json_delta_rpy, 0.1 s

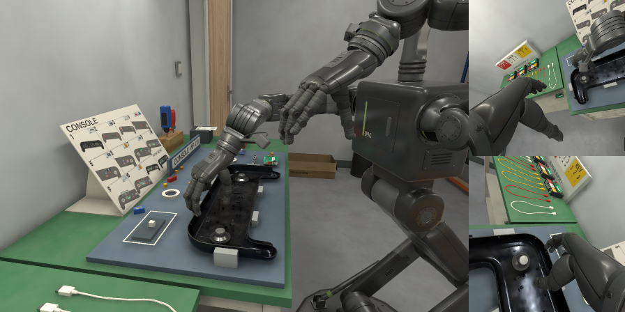R 582 130 97, -1 -2 -100, 90 43 -2, 67, tips 15 6 124, 24 88 125, 6 88 125, -10 39 65, -22 40 59. L 404 297 313, 0 0 -100, -100 0 0, 96, tips 15 12 123, 21 -106 124, 4 -106 125, -13 -107 122, -28 -104 102. Base. Camera 607 736 428, -13 -94 -32, -99 13 1

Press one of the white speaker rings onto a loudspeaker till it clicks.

{"right": {"position": {"x": 11.2, "y": -20.3, "z": 0.1}, "rotation": {"roll": 0.5, "pitch": 0.0, "yaw": -1.2}, "grip": 0.71, "ring": {"ring_x": 0.0, "ring_y": 1.0, "ring_z": 0.9}, "little": {"little_x": 0.2, "little_y": -1.0, "little_z": 0.4}}}
